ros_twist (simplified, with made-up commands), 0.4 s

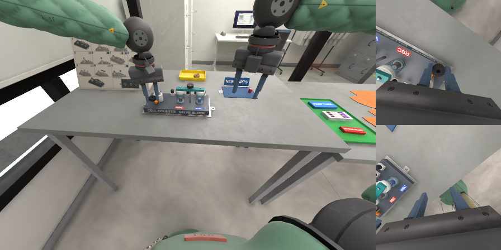R 476 -266 1022, 0 0 -100, -70 -71 0, 56. L 606 50 954, 0 0 -100, -4 100 0, 28. Camera 140 -16 1228, 71 -12 -69, -17 -99 0

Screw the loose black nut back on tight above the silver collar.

right_twist: {linear: {x: 0.000, y: 0.000, z: 0.000}, angular: {x: 0.00, y: 0.00, z: 0.00}}
right_gripper: {position: 0.056}
left_twist: {linear: {x: 0.062, y: -0.018, z: 0.042}, angular: {x: 0.01, y: -0.01, z: 1.31}}
left_gripper: {position: 0.020}
